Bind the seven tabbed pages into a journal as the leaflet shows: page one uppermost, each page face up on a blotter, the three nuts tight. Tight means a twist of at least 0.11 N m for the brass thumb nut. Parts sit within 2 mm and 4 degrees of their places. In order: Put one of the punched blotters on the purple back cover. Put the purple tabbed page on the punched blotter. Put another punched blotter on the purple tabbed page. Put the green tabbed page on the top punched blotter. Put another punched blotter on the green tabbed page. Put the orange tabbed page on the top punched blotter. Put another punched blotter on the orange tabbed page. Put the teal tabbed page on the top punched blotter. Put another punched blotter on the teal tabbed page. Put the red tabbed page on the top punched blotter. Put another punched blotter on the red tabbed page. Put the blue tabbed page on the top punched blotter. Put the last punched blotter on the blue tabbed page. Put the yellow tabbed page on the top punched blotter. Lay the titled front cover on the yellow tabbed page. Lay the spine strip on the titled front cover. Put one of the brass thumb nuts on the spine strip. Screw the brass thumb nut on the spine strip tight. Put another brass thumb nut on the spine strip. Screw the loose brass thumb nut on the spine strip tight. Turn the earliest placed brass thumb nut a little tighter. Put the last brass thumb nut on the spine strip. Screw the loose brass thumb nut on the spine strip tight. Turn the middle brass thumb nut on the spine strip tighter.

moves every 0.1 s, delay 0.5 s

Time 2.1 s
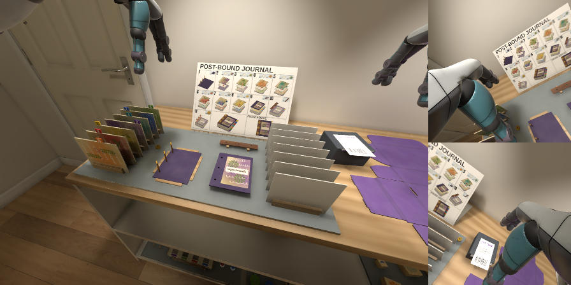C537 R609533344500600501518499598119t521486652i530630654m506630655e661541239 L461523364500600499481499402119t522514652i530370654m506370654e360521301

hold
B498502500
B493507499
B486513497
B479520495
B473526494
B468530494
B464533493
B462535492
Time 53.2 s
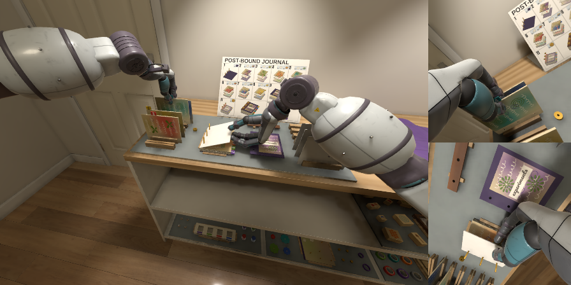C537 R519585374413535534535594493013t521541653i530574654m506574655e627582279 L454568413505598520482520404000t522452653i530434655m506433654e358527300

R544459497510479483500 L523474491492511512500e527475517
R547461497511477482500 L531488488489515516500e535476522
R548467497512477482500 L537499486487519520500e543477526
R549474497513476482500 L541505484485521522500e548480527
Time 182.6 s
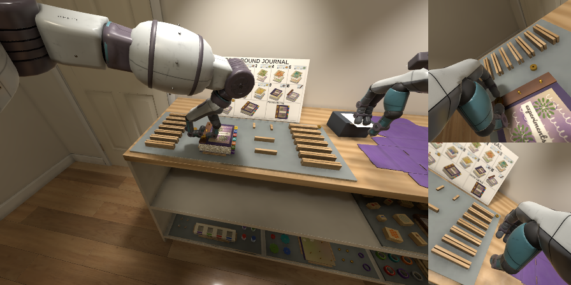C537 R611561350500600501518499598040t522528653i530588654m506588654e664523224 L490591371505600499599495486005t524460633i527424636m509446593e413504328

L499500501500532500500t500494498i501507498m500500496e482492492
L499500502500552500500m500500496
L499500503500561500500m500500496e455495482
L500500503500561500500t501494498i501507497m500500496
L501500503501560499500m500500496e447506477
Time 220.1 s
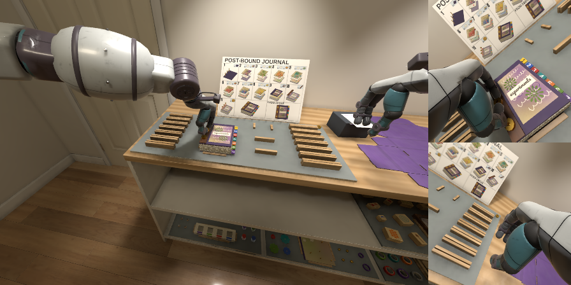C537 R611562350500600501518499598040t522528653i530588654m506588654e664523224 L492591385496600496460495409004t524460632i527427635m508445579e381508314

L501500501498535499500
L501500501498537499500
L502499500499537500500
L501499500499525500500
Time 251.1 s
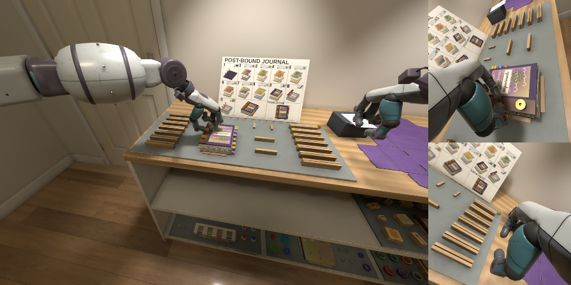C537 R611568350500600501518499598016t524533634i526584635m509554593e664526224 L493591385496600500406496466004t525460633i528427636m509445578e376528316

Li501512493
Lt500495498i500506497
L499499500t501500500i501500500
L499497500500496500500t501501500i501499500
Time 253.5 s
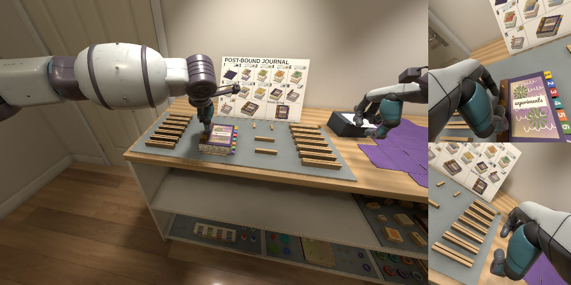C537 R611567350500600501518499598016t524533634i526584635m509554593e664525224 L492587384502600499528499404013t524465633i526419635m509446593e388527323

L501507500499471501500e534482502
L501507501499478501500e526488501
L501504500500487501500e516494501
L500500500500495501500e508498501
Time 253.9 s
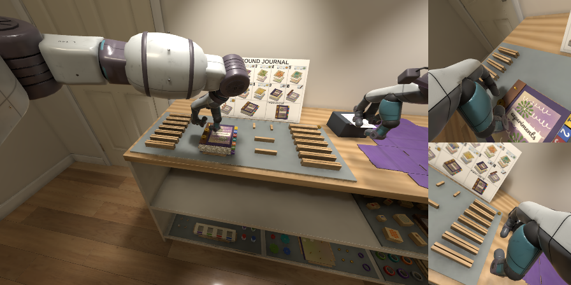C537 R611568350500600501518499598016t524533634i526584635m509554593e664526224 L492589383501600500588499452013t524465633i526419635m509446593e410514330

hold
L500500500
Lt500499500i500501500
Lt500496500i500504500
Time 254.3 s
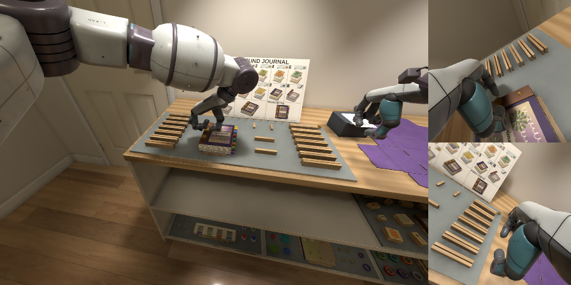C537 R611568350500600501518500598016t524533634i526584635m509554593e664526224 L492591383500600500600500495013t524465633i526419635m509446593e424505330

L500500499t500495500i500505500
Li501505500
Li501505500
Lt500503500i501505500
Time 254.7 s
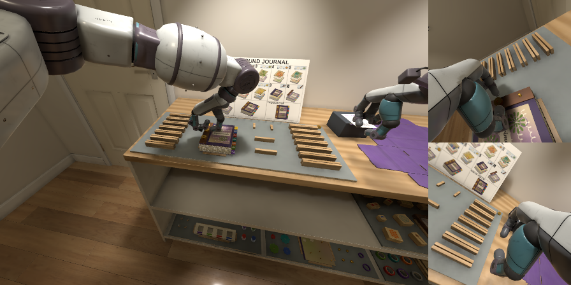C537 R611568350500600501518499598016t524533634i526584635m509554593e664526224 L492592383499600500600501499013t524465633i526419635m509446593e426504330

Lt500502499i500501499
Lt501495497i501505496m500500497
Lt502489495i502510494m500501496
Lt501488495i502512494
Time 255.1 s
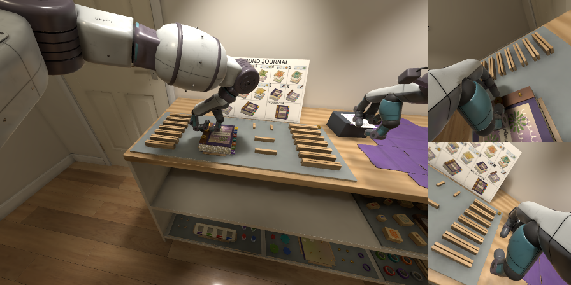C537 R611568350500600501518499598016t524533634i526584635m509554593e664526224 L492592383499600500600501499005t524461633i527424635m509446593e426504330

L500500500500501500500t501488495i502513494m500500496
L500500500500511500500t501488496m500500496
L499500500500524500500i502514494m500500496e486490494
L499500501500532500500t501488495m500500496
L499501501500535500500i503514493m500500496
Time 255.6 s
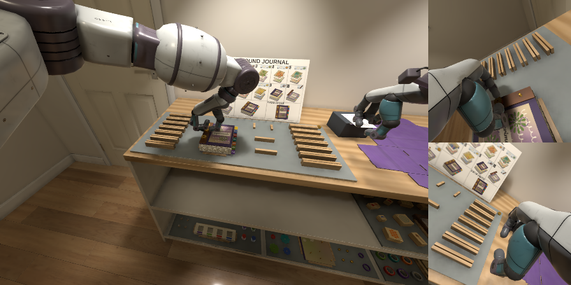C537 R611568350500600501518499598016t524533634i526584635m509554593e664526224 L492592383499600500600501499004t524460632i527426634m509446590e426504330

L499501501500535500500e473493491
L499501501500535500500m500499497e468499491
L500501502500535500500e462512493
L500501502500534499500
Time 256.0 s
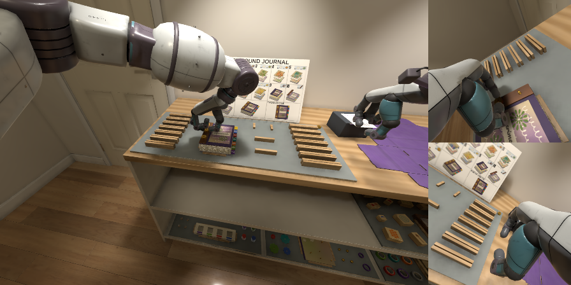C537 R611568350500600501518499598016t524533634i526584635m509554593e664526224 L492592383499600500598501483003t525460632i527426635m509446585e423502329

L501501502501534499500m500499498
L501501502501534499500e466504487
L501501501500524499500
hold
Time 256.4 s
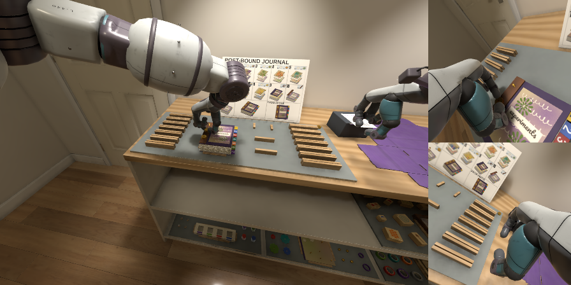C537 R611567350500600501518499598016t524533634i526584635m509554593e664526224 L491591383498600500578501437003t526460633i528427635m509446581e412500326

hold
L501500500500500500500
hold
hold
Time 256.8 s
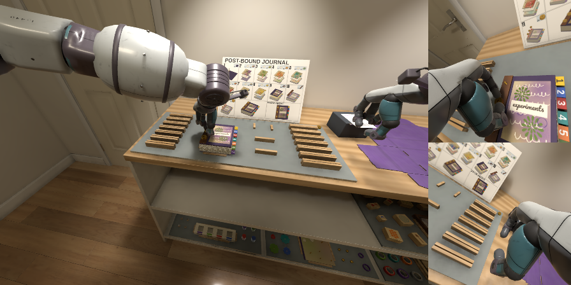C537 R611568350500600501518499598016t524533634i526584635m509554593e665526224 L492592384499600501538501408004t525460633i528427635m509444579e397504322

hold
Li502513493
Lt500494498i501507497
L501501500500501500500t500501500i500501500
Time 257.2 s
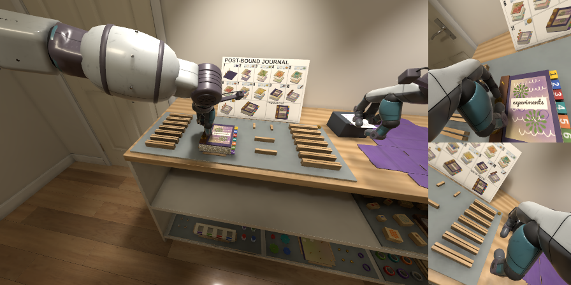C537 R611568350500600501518499598016t524533634i526584635m509554593e664526224 L491592384499600501530501404004t526460633i528427635m509444578e394504320

L502501501500502500500i500499500
L501501500500503500500t500501500
L501501500500504500500t500501500i500499500
L500500500500504500500t500502500i500499500
L500497500500501500500t500506500i499494499m500500502
L500494500500496500500i499493499m500501507
L500491498499488499500t499502500i498494499
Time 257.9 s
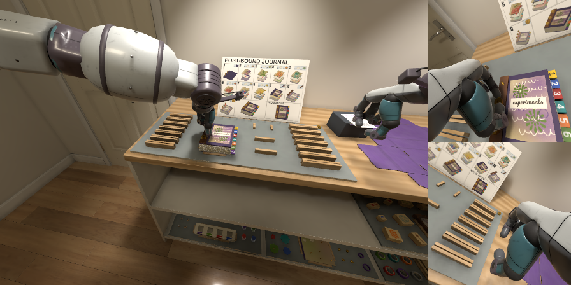C537 R611568350500600501518499598016t524533634i526584635m509554593e664526224 L492592384499600501528501404006t525461633i528425636m509444578e394505320

L499490495499480500500i499499500m500500507e516490504
L498493488499468500500m500500507e528488508
L498496480499456501500m500500507e537491512
L497499476499449501500e541496514
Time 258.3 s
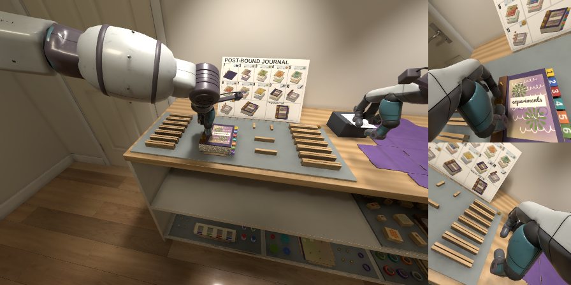C537 R611568350500600501518499598016t524533634i526584635m509554593e664526224 L492591384499600501524501403012t525465633i527421635m509444579e393505320

L497501476500448502500e540501514
L498503481500456502500e531506512
L499505487499467502500e523507509
L499508494498477502500e517507507
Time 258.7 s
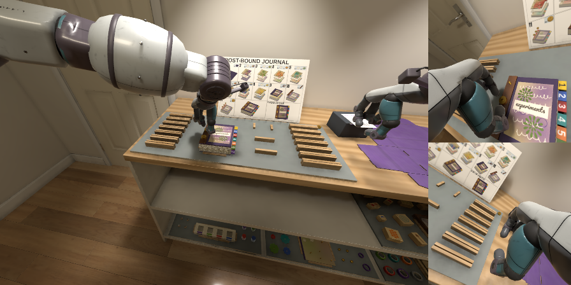C537 R611568350500600501518499598016t524533634i526584635m509554593e664526224 L491588380501600500557499418013t524465633i526419635m509445589e399502322

L500510498498484502500e516500504
L500509500499489501500e514493501
L501505500500493500500e511493500
L500502500500496500500e506496500
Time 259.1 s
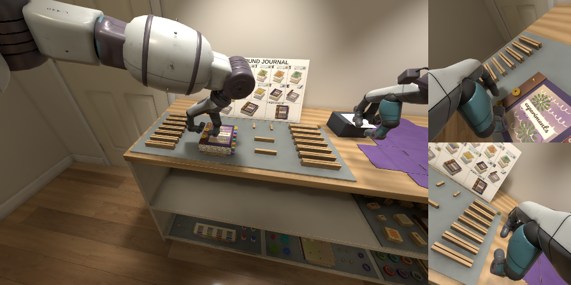C537 R611568350500600501518499598016t524533634i526584635m509554593e664526224 L490588372501600501596499471013t524465633i526419635m509445592e412502326

hold
hold
hold
hold
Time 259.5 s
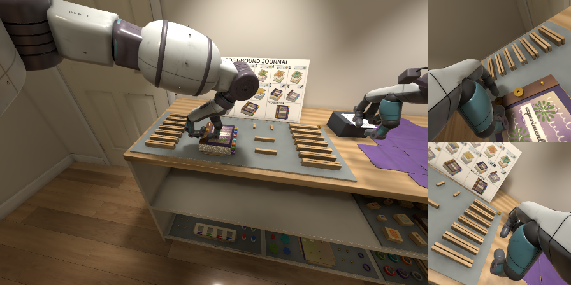C537 R611568350500600501518499598016t524533634i526584635m509554593e664526224 L490592371499600500600501493013t524465633i526419635m509445592e418502328

hold
Lt500497500i500503500
L500499499t500496500i501505500
hold
Lt500497500i501505500
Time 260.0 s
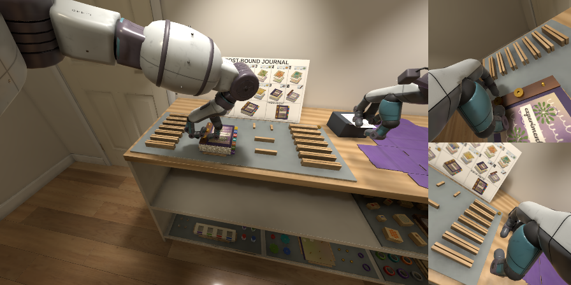C537 R611568350500600501518499598016t524533634i526584635m509554593e664526224 L490592371499600500600501495013t524465633i526419635m509445592e420501328

Li500505500
Li499500500
Lt500502500i500501500
Lt500497498i501505497m500500499
Lt501491496i502511495m500501496
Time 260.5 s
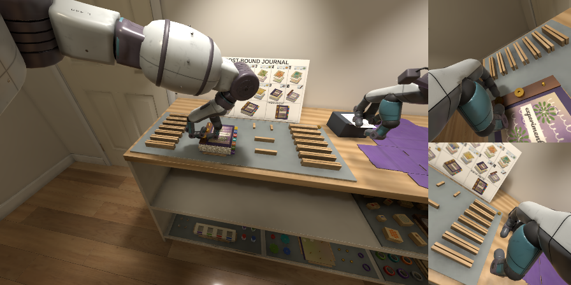C537 R611568350500600501518499598016t524533634i526584635m509554593e664526224 L490592370499600500600501495007t524462633i527423635m509445592e420501328

Lt502487495i503514493
L500500500500508500500m500500496
L500500501500521500500t501487495i502514493m500500496
L499500501500530500500m500500496
L499500501500533500500m500500496e479491491
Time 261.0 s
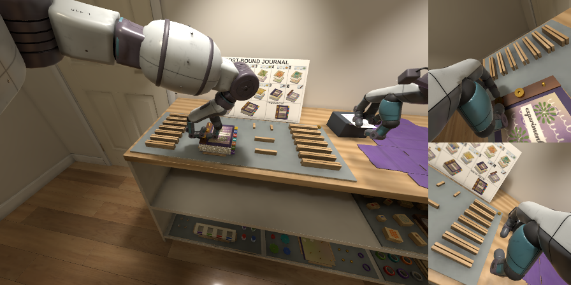C537 R611568350500600501518499598016t524533634i526584635m509554593e664526224 L490592370499600500600501495005t524461632i527426635m509445592e420501328

L499500501500533500500i503514493m500500496
L499500501501533500500
L499500501501534500500m500500496e464512492
L500500501500534500500
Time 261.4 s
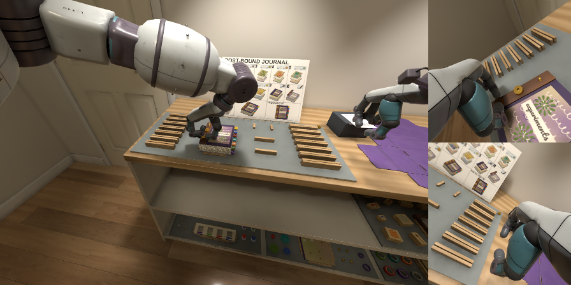C537 R611568350500600501518499598016t524533634i526584635m509554593e664526224 L490592371499600500597501476003t524459632i527426635m509446586e417500327

L500500502500533499500e460519490
L501500502500533499500t502487494m500498499e459523489
L500500501500526499500
L501500501500513499500
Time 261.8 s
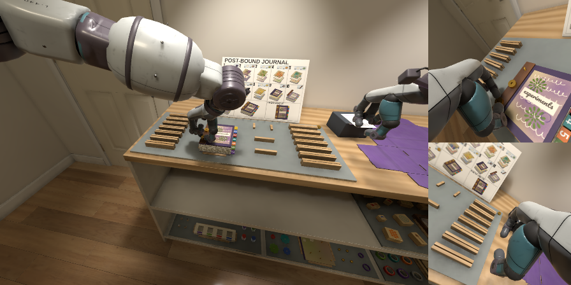C537 R611568350500600501518499598016t524533634i526584635m509554593e664526224 L489592371499600500575501434003t524459633i527427636m509446582e408498324

L501500500
hold
hold
R501502507 L501500500500500500500t502493497i501507496
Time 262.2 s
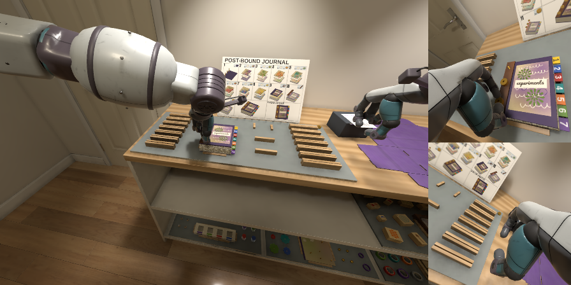C537 R611567350500600501518499598016t524533634i526584635m509554593e664526224 L489591372499600500535501406003t524459633i528427636m509445579e392505320

R503504516500499499500 L501500500500501500500t500499500i500501500
R506508529 L501500501500502500500t500501500i500499500
R508510540501499500500 L501500501500502500500
R510513551e489496535 L500501501500504500500t500501500i500499500
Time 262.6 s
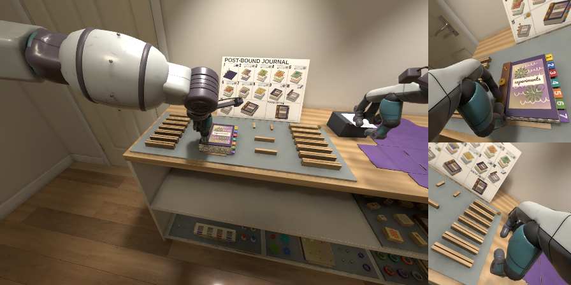C537 R611567350500600501518499598016t524533634i526584635m509554593e664526224 L489591372499600500529500404004t524459633i528427636m509444579e388507318

R511515558502499500500e485496542 L500501500t500502500
R512516562503499499500e483501545 L500500499500492500500t500506501i499495500m500500501
R512516562503499499500e481504545 L500500499500477499500t501506500i499493499m500501506
R513516561e479505543 L501499499499460499500t501503500i499494499m500500507
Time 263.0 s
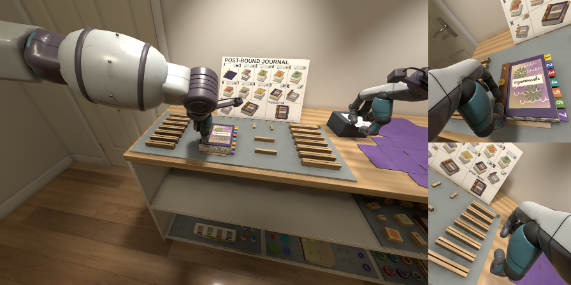C537 R613570358500600500517499598016t524533634i526584635m509554593e663525229 L489591372499600501527501404005t524460633i527425636m509444579e387507318

R512518557503499499500e478508542 L502500498499448500500i499498499m500500507
R510522548e480509535 L503499498499443501500t500499500m499500507e553502522
R508525536 L502501498499444502500m499501506e553492516
R505525522 L501501499499452502500m500501505e545488510
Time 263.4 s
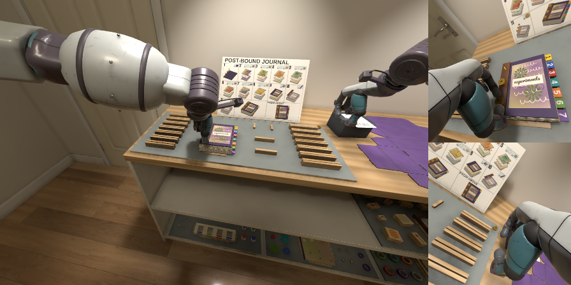C537 R617576383500600502516498599016t524533634i526584635m509554593e657525246 L489591371500600501532501405011t523464633i527422636m509444579e388508318

R503524511 L501499499500462502500m500500502e536483504
R502519504 L501499499500478502500m500500501
R500513501
L499500500
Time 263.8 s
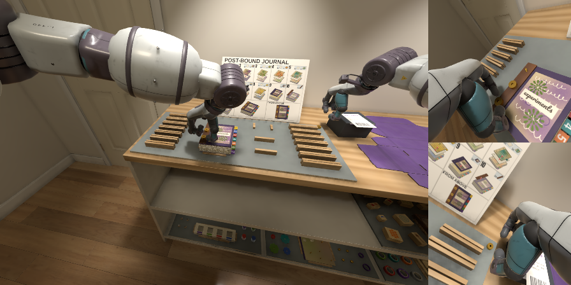C537 R622584404500600503514497599016t524533634i526584635m509554593e648527264 L490591371501600500587499451014t524466633i526419635m508445589e404507326

R499502500 L499500500499500500500
hold
hold
hold
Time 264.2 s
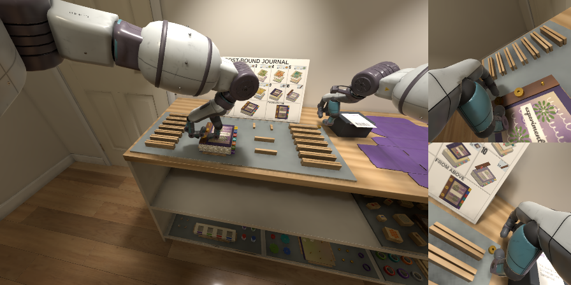C537 R623593409501600504514496599016t524533634i526584635m509554593e644532269 L490591371499600500600501494013t524465633i526419635m508445592e418502328

hold
Lt500497500i500503500
Lt500495500i500505500
hold
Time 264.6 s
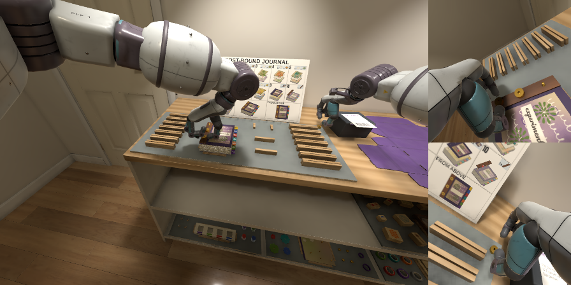C537 R623594409501600505514495599016t524533634i526584635m509554593e645532269 L490591371499600499600501495013t524465633i526419635m508445592e419502328

Li501505500
Lt500503500i501505500
Li500500501
L500501500t501497498i501504498m500500499
Lt501490496i501509495m500500496
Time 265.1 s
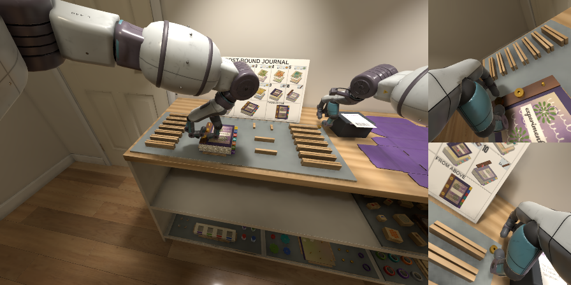C537 R623594409501600505514495599016t524533634i526584635m509554593e645532269 L490591370499600499600501495010t524463633i526421635m508445592e419502328

Lt501486494i502513493
Lt501489495i502511494m500500496
L500500500500504500500t501487495i502513494m500500496e499495498
L499500500500511500500m500500496
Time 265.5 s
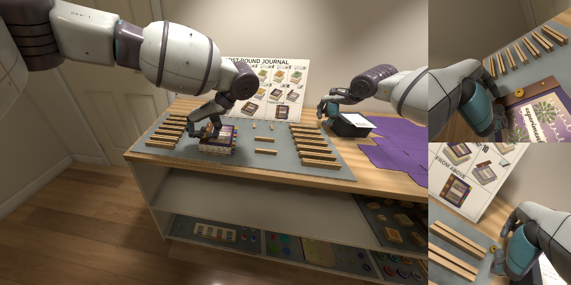C537 R623594409501600505515495599016t524533634i526584635m509554593e645532269 L490591370499600499600501495008t524463633i527425636m508445592e419502328

L499500500500516500500m500500496
L499500500500518500500m500500496
L499500500500519500500
L499500500501519500500m500500496e489495495
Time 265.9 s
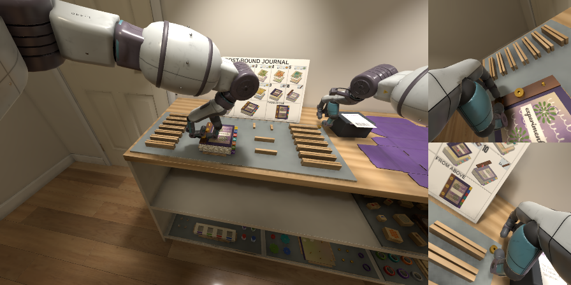C537 R623594409501600505515495599016t524533634i526584635m509554593e645532269 L490592370499600499600501495004t524460632i527426634m508445588e419502328

L498500500501518500500
L498500500500518500500
L499501500500518500500
L499501501500519500500e485497494
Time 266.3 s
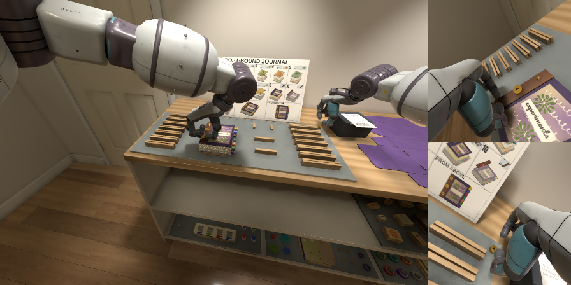C537 R623594409501600505515495599016t524533634i526584635m509554593e645532269 L489591371499600499597500475004t524460632i527426635m508445583e416500327

L500501501500519500500
L500501501500518500500
L500501500500518499500e477513496
L500500501501518499500e474517496
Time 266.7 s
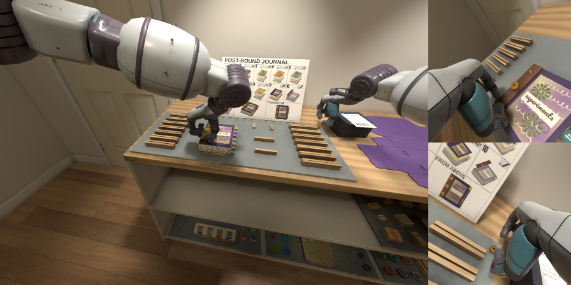C537 R623594409501600505515495599016t524533634i526584635m509554593e645532269 L489591371499600500587501450004t524460632i527426635m508445579e410499325

L499501501501516499500
L500501501500513500500
L500501501500511500500
L500501501500510500500e487509497
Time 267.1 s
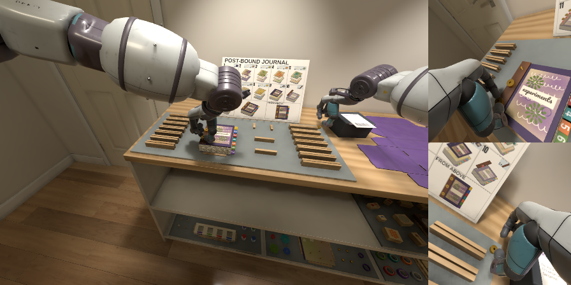C537 R623594409501600505515495599016t524533634i526584635m509554593e645532269 L489592371499600500570501429004t524460632i527426635m508445579e404499323

L500501501500509500500
L500501501500509500500e487513498
L500501501500510500500
L500501501500510499500
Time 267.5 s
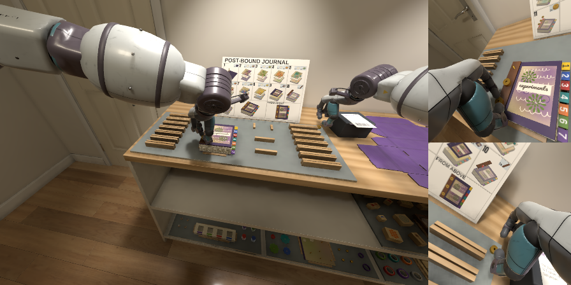C537 R623594409501600505514495599016t524533634i526584635m509554593e645532269 L489592371499600500552501415004t525460633i527426635m508445579e396503321

L500500501500507499500
L501500500500504500500
hold
hold
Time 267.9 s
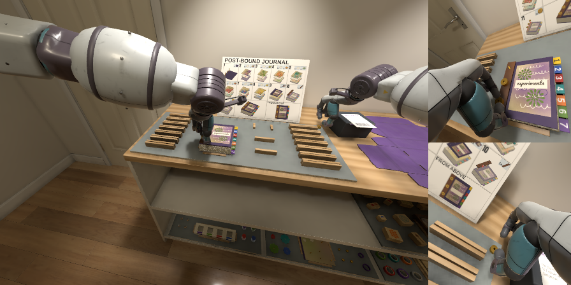C537 R623594409501600505514495599016t524533634i526584635m509554593e645532269 L489591372499600501540501408004t525460633i527426635m508445579e391507320

hold
R501504500 L500501501t500494498i501507497
R501508501 L500501501500501500500t500501500i500501500
R501514501 L500501500500502500500i500499500
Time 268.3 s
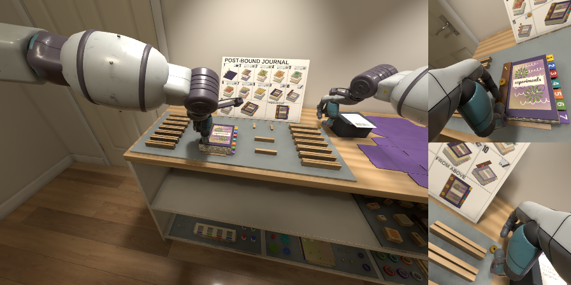C537 R623594409501600505514495599016t524533634i526584635m509554593e645532269 L489591372499600501530501405004t525460633i527426635m508445579e388508319

R500516501 L500501500500503500500t500501500
R500515500501499500500 L500501500500505500500t500501500i500499500
R500512500 Li500499500
R500510500 L500500500500492500500t500505501i499495499m500500501
R500507500 L501499499500477499500t500506501i499493499m500501506e524496511
